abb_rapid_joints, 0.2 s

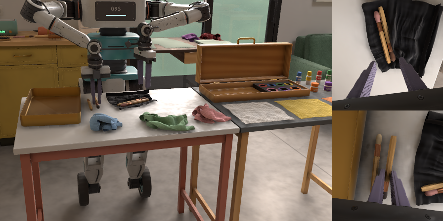R joints 97 31 -123 112 -95 61 -101, 386 -134 25, 0 0 -100, -1 100 0, 14. L joints 95 32 -106 117 88 -76 13, 370 99 97, 0 0 -100, -95 -32 0, 56. Torso joints 386. Base. Camera 2111 -300 618, -90 27 -35, 27 96 3
T_ROB_R: MoveAbsJ [97.0,31.1,-122.9,111.8,-95.3,60.7,-100.5], vmax, fine, tool0;
T_ROB_R: g_MoveTo 14.0;
T_ROB_L: MoveAbsJ [95.3,31.7,-106.4,116.7,88.0,-75.7,13.2], vmax, fine, tool0;
T_ROB_L: g_MoveTo 56.4;
Set_torso [385.8];
Set_base [0.0,0.0,0.0];

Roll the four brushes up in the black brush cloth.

T_ROB_R: MoveAbsJ [95.9,30.8,-123.3,111.2,-96.3,60.0,-100.2], vmax, fine, tool0;
T_ROB_R: g_MoveTo 10.4;
T_ROB_L: MoveAbsJ [95.3,31.3,-106.4,116.7,87.8,-75.9,13.8], vmax, fine, tool0;
